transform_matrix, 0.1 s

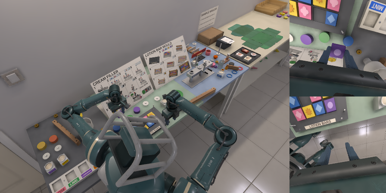R 418 23 167, 0 0 -100, 94 -33 0, 48. L 323 345 128, -1 1 -100, -95 32 1, 43. Base. Camera -161 -218 1056, 55 40 -73, 54 -84 -5
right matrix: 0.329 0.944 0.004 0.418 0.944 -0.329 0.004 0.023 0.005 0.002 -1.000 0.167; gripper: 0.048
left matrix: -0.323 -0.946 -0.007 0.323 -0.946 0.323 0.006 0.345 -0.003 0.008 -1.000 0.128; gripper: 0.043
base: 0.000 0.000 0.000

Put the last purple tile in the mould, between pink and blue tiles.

right matrix: 0.329 0.944 0.003 0.419 0.944 -0.329 0.004 0.023 0.005 0.002 -1.000 0.167
left matrix: -0.323 -0.946 -0.001 0.343 -0.946 0.323 0.003 0.307 -0.003 0.002 -1.000 0.120; gripper: 0.034
